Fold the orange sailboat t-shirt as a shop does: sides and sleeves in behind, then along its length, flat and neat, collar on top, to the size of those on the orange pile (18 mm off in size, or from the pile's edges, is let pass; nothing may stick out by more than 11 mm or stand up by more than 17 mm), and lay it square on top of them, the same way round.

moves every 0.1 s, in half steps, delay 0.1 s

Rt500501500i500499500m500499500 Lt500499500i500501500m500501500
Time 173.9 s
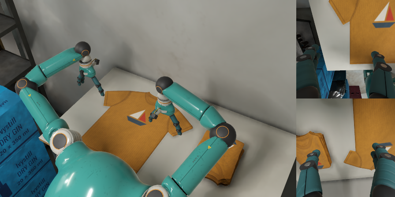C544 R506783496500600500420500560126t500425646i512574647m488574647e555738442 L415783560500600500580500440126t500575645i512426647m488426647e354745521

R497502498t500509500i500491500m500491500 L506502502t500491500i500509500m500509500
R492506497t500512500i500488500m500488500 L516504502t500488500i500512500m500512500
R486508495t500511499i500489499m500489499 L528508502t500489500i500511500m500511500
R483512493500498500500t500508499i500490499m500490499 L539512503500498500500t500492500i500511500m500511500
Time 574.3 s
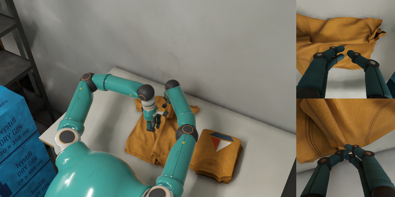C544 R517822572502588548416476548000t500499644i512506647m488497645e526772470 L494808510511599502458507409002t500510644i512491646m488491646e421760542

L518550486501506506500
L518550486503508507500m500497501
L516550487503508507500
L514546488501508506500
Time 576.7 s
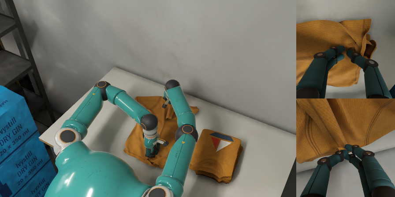C544 R517822572502588548416475548000t500499644i512506647m488497645e526772470 L489828490503600505450506413004t500511645i512490647m488490647e433769539

L486500482497500500500
L487500484
L486502485
L486502485
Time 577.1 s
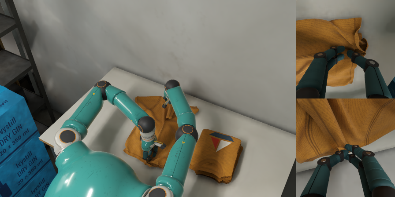C544 R517822572502588548416475548000t500499644i512506647m488497645e526772470 L486828486503600504450505413004t500511645i512490647m488490647e434769539

L485500487499500502500
L486500488
L486502488
L486502488
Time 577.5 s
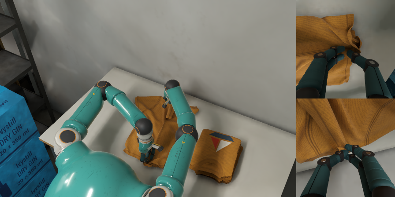C544 R517822572502588548416475548000t500499644i512506647m488497645e526772470 L483828483502600504450504413004t500511645i512490647m488490647e434769539

L486500488499500502500
L486498485496500502500
L486498485
L485496487496500502500
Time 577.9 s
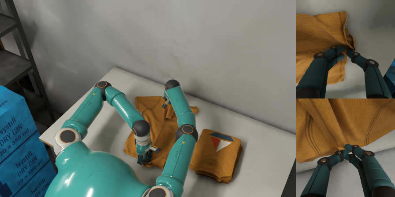C544 R517822572502588548416475548000t500499644i512506647m488497645e526772470 L480828480501600502450502413004t500511645i512490647m488490647e434769539

L488494489
L492492494496500502500
L496484499
L496476502
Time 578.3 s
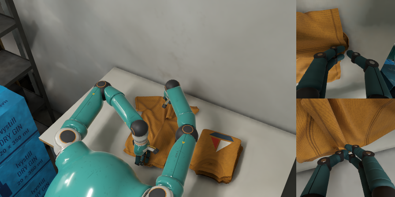C544 R517822572502588548416475548000t500499644i512506647m488497645e526772470 L478826479500600500450500413004t500511645i512490647m488490647e433769539

L499472502
L499470502
L499470502
L497474500
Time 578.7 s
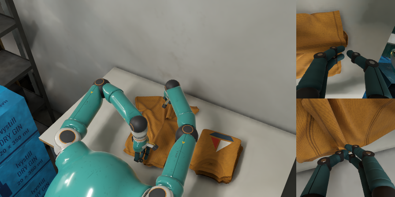C544 R517822572502588548416475548000t500499644i512506647m488497645e526772470 L477819479500600500450500413004t500511645i512490647m488490647e432765539

L499480502
L500484500
hold
L500498500
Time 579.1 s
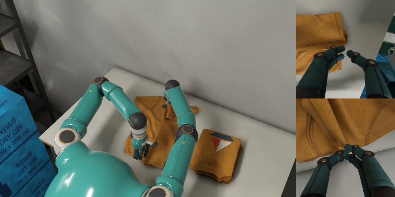C544 R517822572502588548416475548000t500499644i512506647m488497645e526772470 L477816479500600500450500413004t500511645i512490647m488490647e432763539

hold
hold
L500502500500496500500t500509500i500491500m500491500
L502502501500492500500t500517500i500483500m500483500
L502502501500488500500t500521500i500478500m500479500
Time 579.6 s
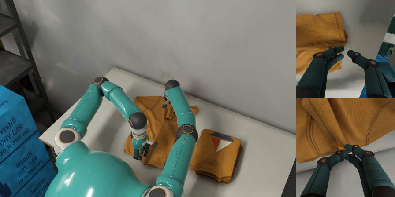C544 R517822572502588548416475548000t500499644i512506647m488497645e526772470 L477816479500600500453500412019t500519645i512483647m488483647e432763539

L502502501498484499500i500484500m500484500e496490499
L500502500498480499500
L500500503498476499500
L500502503498472499500
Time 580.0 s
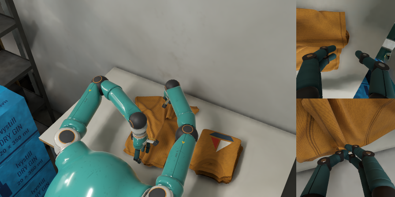C544 R517822572502588548416475548000t500499644i512506647m488497645e526771470 L477816479500600499464499407049t500534645i512468647m488468647e431761539

L502502501498470499500
L502504501497470500500
L503504502497468500500
L502504504498468499500
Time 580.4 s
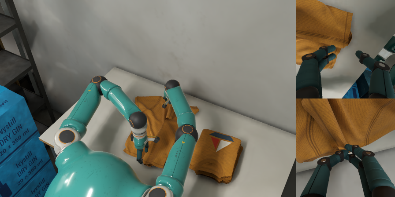C544 R517822572502588548416475548000t500499644i512506647m488497645e526772470 L478817480501600497486498401050t500534645i512467647m488467647e430762540

L500502503498468499500
L502502501498468499500
L502504501498468499500
L503504502498470499500
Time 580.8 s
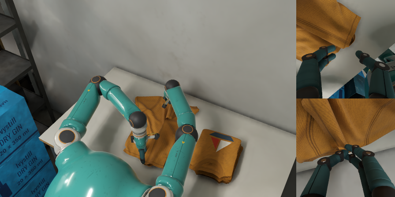C544 R517822572502588548416475548000t500499644i512506647m488497645e526772470 L478818480503600497513496401050t500534645i512467647m488467647e429762540

L502502504497470500500
L500502503497468500500
L502504501498468499500e498496499
L502504501498468499500
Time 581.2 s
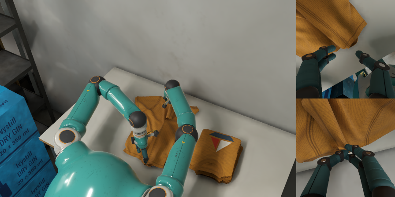C544 R517822572502588548416475548000t500499644i512506647m488497645e526772470 L479818481503600496533495406050t500534645i512467647m488467647e428762540

L502502501498468499500
L502502501498470499500
L503504502497470500500
L502504504497468500500
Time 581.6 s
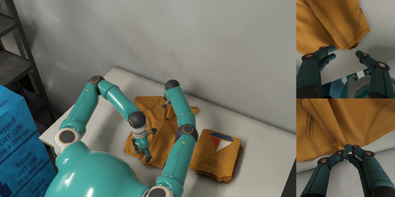C544 R517822572502588548416475548000t500499644i512506647m488497645e526772470 L479819481505600496554494416050t500534645i512467647m488467647e427762541

L500502503498468499500
L500502503498470499500e496492499
L502502501498470499500
L502502501498472499500
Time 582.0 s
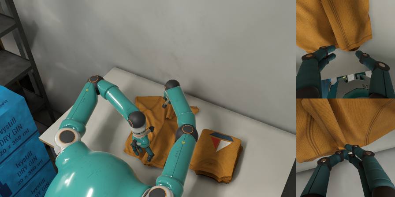C544 R517822572502588548416475548000t500499644i512506647m488497645e526772470 L480820482506600495573492432050t500534645i512467647m488467647e426762541

L502504501500474500500
L502502501499478502500
L502502501497484500500
L500502500498488499500
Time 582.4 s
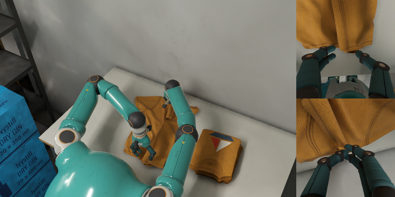C544 R517822572502588548416475548000t500499644i512506647m488497645e526772470 L480820482507600495585492447050t500534645i512467647m488467647e426762541

L500500500500490500500
hold
hold
hold
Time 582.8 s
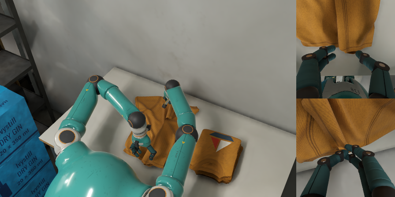C544 R517822572502588548416475548000t500499644i512506647m488497645e526772470 L480820482507600496587492451050t500534645i512467647m488467647e426762541

L500502500
L500504500503500500500
L500508497506500499500
L500510497506500499500
L501510498506500499500
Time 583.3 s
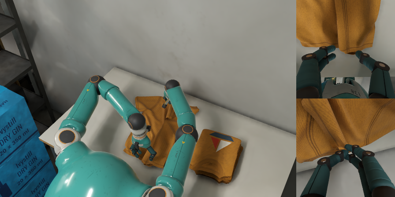C544 R517822572502588548416475548000t500499644i512506647m488497645e526772470 L480821482508600498587492451050t500534645i512467647m488467647e427762541

L501510498507500500500
L500512497507500500500
L500512497506500499500
L501512498506500499500
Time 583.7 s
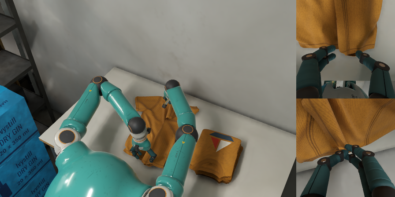C544 R517822572502588548416475548000t500499644i512506647m488497645e526772470 L480824481508600503587495451050t500534645i512467647m488467647e430762540

L501512498507500500500
L500510497507500500500
L500510497507500500500
L501512498507500500500
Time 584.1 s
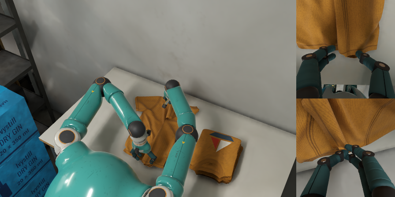C544 R517822572502588548416475548000t500499644i512506647m488497645e526772470 L480826481508599508587497450050t500534645i512467647m488467647e433763539

L501512498507500500500
L501510498
L500508497504500501500
hold
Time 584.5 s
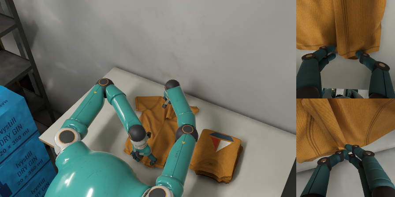C544 R517822572502588548416475548000t500499644i512506647m488497645e526772470 L480829481508599512587499450050t500534645i512467647m488467647e436764537

L500502500
L500502500
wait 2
Lt500495500i500505500m500505500
hold
Lt500495500i500505500m500505500
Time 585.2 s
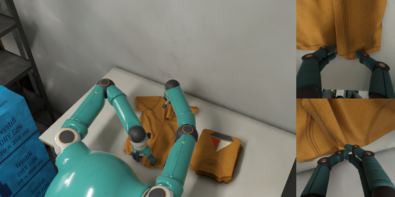C544 R517822572502588548416475548000t500499644i512506647m488497645e526772470 L480829481508599513587500450046t500532645i512469647m488469647e437764537

Lt500495500i500506500m500505500
Lt500495500i500506500m500505500
Lt500495500i500506500m500505500
Lt500495500i500506500m500505500
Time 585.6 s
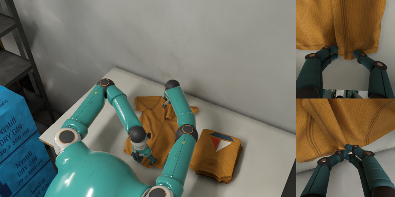C544 R517822572502588548416475548000t500499644i512506647m488497645e526772470 L480829481508599513587500450034t500527645i512476647m488475647e437764537

Lt500495500i500506500m500505500
Lt500495500i500506500m500505500
Lt500495500i500506500m500505500
Lt500495500i500506500m500505500
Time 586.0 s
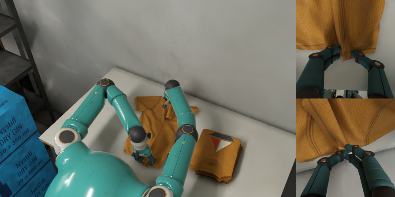C544 R517822572502588548416475548000t500499644i512506647m488497645e526772470 L480829481508599513587500450023t500521645i512482647m488480647e437764537

Lt500495500i500506500m500505500
Lt500495500i500506500m500505500
Lt500495500i500506500m500505500
Lt500495500i500506499m500505500
